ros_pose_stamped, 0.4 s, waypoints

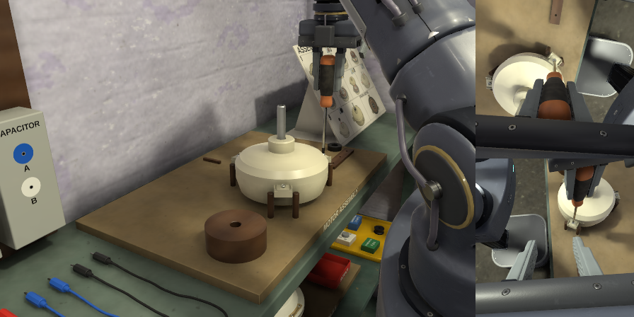R 330 -341 277, 1 70 -71, 100 0 1, 46. L 384 -214 228, 1 1 -100, -100 -8 -1, 29. Base. Camera 60 577 405, 53 -77 -37, -83 -56 -3
right_pose: {position: {x: 0.3299, y: -0.3413, z: 0.2775}, orientation: {x: -0.654, y: -0.655, z: -0.271, w: 0.266}}
right_gripper: {position: 0.0464}
left_pose: {position: {x: 0.3841, y: -0.2144, z: 0.2285}, orientation: {x: -0.736, y: 0.677, z: 0.000, w: 0.004}}
left_gripper: {position: 0.0289}
base: {forward: 0.0000, left: 0.0000, turn_left: 0.000}

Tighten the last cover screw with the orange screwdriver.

right_pose: {position: {x: 0.3299, y: -0.3411, z: 0.2772}, orientation: {x: -0.653, y: -0.655, z: -0.271, w: 0.265}}
left_pose: {position: {x: 0.3809, y: -0.2134, z: 0.2246}, orientation: {x: -0.367, y: 0.930, z: 0.000, w: -0.002}}
left_gripper: {position: 0.0004}
base: {forward: 0.0001, left: 0.0000, turn_left: 0.000}
